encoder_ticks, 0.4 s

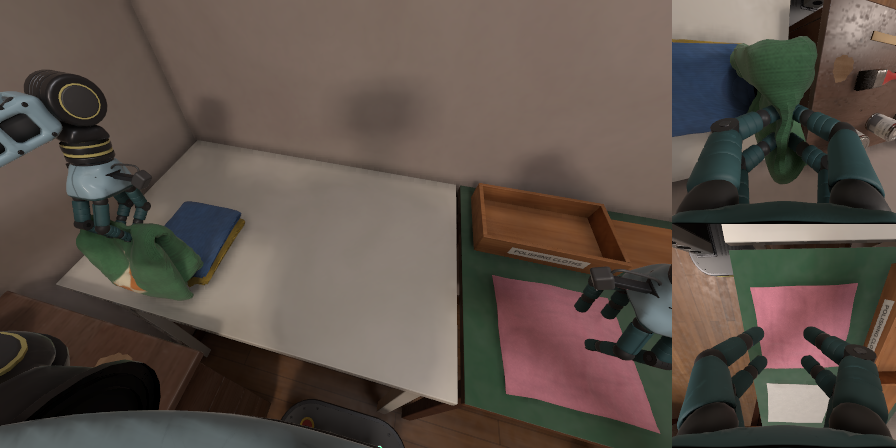R joints 119 90 -114 132 93 -93 44, 345 -326 191, 0 0 -100, 100 -2 0, 40, tips 19 -28 131, 19 28 131, -19 28 131, -19 -28 131. L joints 50 93 -48 105 98 -111 16, 317 466 200, -34 -1 -94, -94 -3 34, 1, tips 19 9 128, 19 -7 127, -19 -11 129, -19 8 128. Torso joints 680. Base. Head 14 52. Camera 126 19 594, 60 15 -78, 25 -97 0
3401,3070,751,3552,3108,987,2544,40,19,-28,131,19,28,131,-19,28,131,-19,-28,131,2622,3104,1498,3247,3161,787,2231,1,19,9,128,19,-7,127,-19,-11,129,-19,8,128,680,0,0,2048,2210,2634

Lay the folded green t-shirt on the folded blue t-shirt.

3401,3070,751,3551,3108,987,2544,40,19,-29,131,19,28,132,-19,28,131,-19,-28,131,2625,3016,1504,3172,3101,766,2223,0,19,-11,117,19,20,108,-19,21,108,-19,-22,108,680,0,0,2048,2210,2634
